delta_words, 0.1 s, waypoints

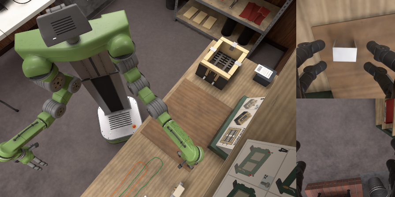R -707 1149 118, 0 100 0, 68 0 -73, 126, tips 18 -74 147, 18 74 147, -18 74 147, -18 -74 147. L 203 1217 113, 0 100 0, -65 0 76, 59, tips 19 37 147, 18 -38 147, -18 -38 147, -18 38 147. Base. Camera 1305, -3 92 40, 100 3 0

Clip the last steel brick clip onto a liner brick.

R right 0 ccw 1 L left 5 down 15 near 5 tipaway 0 close 1i500501500m500500500r500500500 B500500500
